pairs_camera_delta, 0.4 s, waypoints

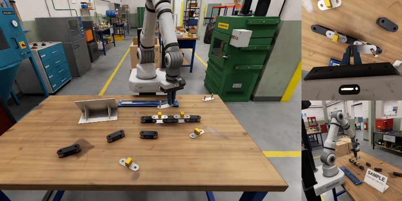R 108 7 794, 1 86 51, -90 23 -38, 9. Base. Camera 551, -1 -86 -51

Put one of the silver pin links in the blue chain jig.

position x=-29 y=+3 z=+68 rotation rx=+0.6 ry=+15.0 rz=+8.8 grip=-9 | base forward=+0 left=+0 turn_left=+0.0
